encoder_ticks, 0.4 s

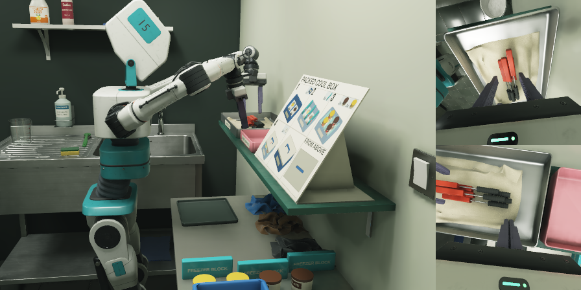R joints 123 24 -100 86 -71 86 -120, 523 -81 357, 26 7 -96, 2 -100 -7, 2. L joints 115 10 -96 35 -58 101 -62, 590 92 388, -1 -29 -96, 100 -4 0, 60. Torso joints 401. Base. Camera 178 -1683 673, 14 96 -24, 99 -14 1
3449,2321,913,3021,1237,3024,680,2,3355,2160,952,2445,1384,3201,1345,60,401,0,0,2048

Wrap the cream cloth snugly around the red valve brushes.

3449,2322,913,3022,1237,3024,680,0,3342,2184,959,2475,1390,3173,1369,50,401,0,0,2048
